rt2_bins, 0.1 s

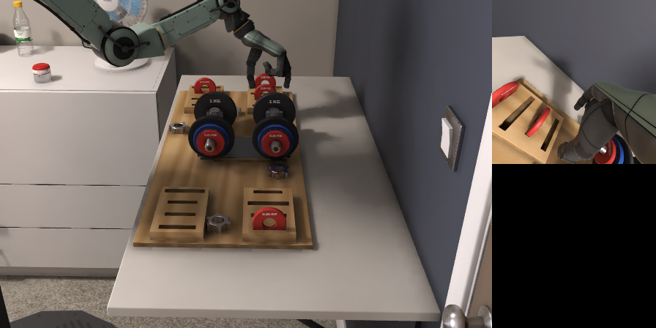R 779 -22 110, -4 -12 -99, 84 -55 3, 55, tips 19 6 148, 20 106 150, 8 53 90, -13 48 80. Base. Camera -144 -1385 738, 46 75 -48, 85 -52 1

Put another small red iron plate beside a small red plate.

0 131 134 126 140 122 129 134 128 128 128 128 128 128 128 128 128 128 128 128 128 128 128
